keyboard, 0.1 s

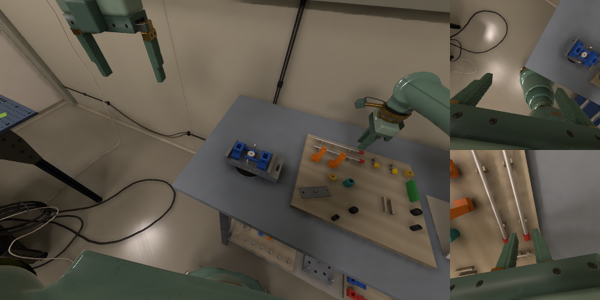R 494 442 383, 0 100 0, 44 0 90, 26. L -186 157 324, 0 100 0, 98 0 -19, 110. Base. Camera 515, 0 78 62, 100 0 0

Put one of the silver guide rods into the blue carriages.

R> a1 f9
